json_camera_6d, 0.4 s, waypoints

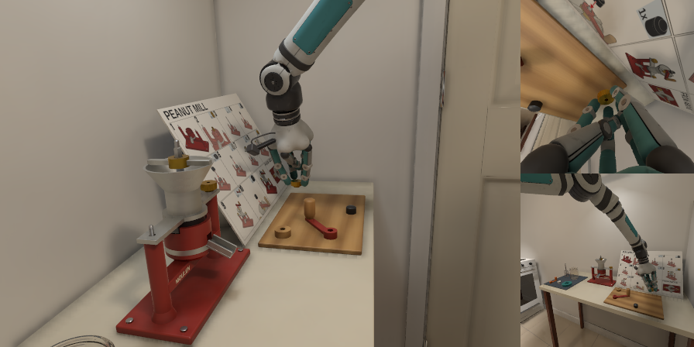R 87 7 893, 18 83 52, 37 -55 75, 33, tips 0 26 130, 20 -6 154, 13 19 155, -12 20 156, -20 -6 155. Base. Camera 320, -6 -96 -27
{"arm": {"position": [0.087, 0.007, 0.893], "rotation": [-0.912, -0.058, 0.406, 0.368, -0.552, 0.748], "gripper": 0.033, "thumb": [0.000, 0.026, 0.130], "index": [0.020, -0.006, 0.154], "middle": [0.013, 0.019, 0.155], "ring": [-0.012, 0.020, 0.156], "little": [-0.020, -0.006, 0.155]}, "base": [0.000, 0.000, 0.000]}

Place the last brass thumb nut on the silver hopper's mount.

{"arm": {"position": [0.054, -0.050, 0.819], "rotation": [-0.921, -0.054, 0.386, 0.349, -0.554, 0.756], "gripper": 0.032, "thumb": [0.000, 0.026, 0.130], "index": [0.013, -0.005, 0.153], "middle": [0.016, 0.024, 0.156], "ring": [-0.012, 0.022, 0.155], "little": [-0.014, -0.005, 0.153]}, "base": [0.000, 0.000, 0.000]}
